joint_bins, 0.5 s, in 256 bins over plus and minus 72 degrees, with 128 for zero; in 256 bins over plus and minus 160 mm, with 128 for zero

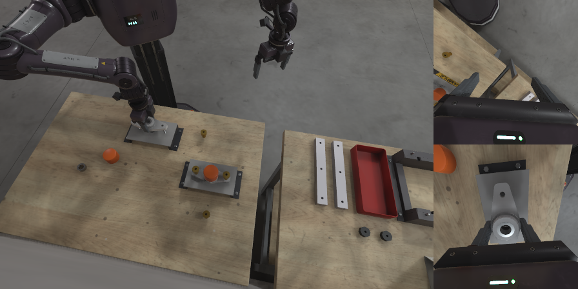R joints 99 36 -115 118 -69 -3 115, 391 -124 102, 2 0 -100, -82 57 -1, 58. L joints -28 133 21 102 -67 33 127, 471 374 276, 0 0 -100, 0 100 0, 110. Torso joints 804. Base. Camera 973 -83 896, -42 20 -89, 41 91 1

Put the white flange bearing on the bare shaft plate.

126 127 127 126 130 126 127 110 128 128 128 128 128 128 128 255 128 128 128 128
